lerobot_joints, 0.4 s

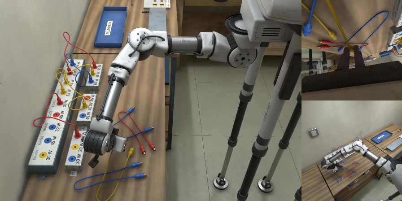R joints -5 102 -119 78 108 -109 5, 673 228 898, -15 -67 -73, 95 -30 9, 14. Torso joints 661. Base. Camera 516 976 1804, 3 -73 -69, -100 -4 -1
{"j1.pos": -5.3, "j2.pos": 102.0, "j3.pos": -118.9, "j4.pos": 77.8, "j5.pos": 108.2, "j6.pos": -108.7, "j7.pos": 5.5, "grip.pos": 12, "t1.pos": 661.4, "forward.pos": 0.0, "left.pos": 0.0, "turn_left.pos": 0.0}

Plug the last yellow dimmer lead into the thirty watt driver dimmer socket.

{"j1.pos": 4.7, "j2.pos": 117.1, "j3.pos": -110.1, "j4.pos": 93.7, "j5.pos": 108.6, "j6.pos": -100.4, "j7.pos": 26.4, "grip.pos": 0, "t1.pos": 661.9, "forward.pos": 0.0, "left.pos": 0.0, "turn_left.pos": 0.0}
